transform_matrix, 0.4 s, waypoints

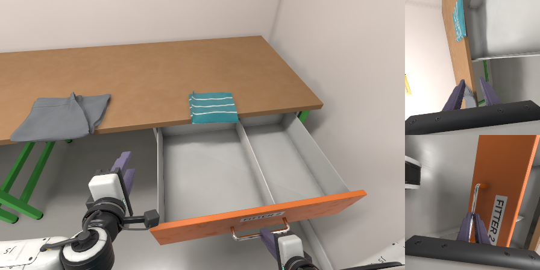R 267 -229 679, 62 0 -79, 79 1 62, 12. L 456 148 885, 91 0 -42, -42 0 -91, 45. Base. Head -9 49. Camera 147 -12 1328, 65 -10 -75, -15 -99 0
right matrix: -0.015 0.788 0.616 0.267 1.000 0.015 0.005 -0.229 -0.005 0.616 -0.788 0.679; gripper: 0.012
left matrix: -0.003 -0.424 0.906 0.456 -1.000 0.000 -0.003 0.148 0.001 -0.906 -0.424 0.885; gripper: 0.045
base: 0.000 0.000 0.000
head: -0.151 0.850

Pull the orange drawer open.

right matrix: -0.033 0.826 0.562 0.252 0.999 0.031 0.013 -0.228 -0.007 0.563 -0.827 0.675; gripper: 0.000
left matrix: 0.000 -0.416 0.909 0.456 -1.000 -0.011 -0.005 0.148 0.012 -0.909 -0.416 0.886
base: 0.001 0.000 -0.001
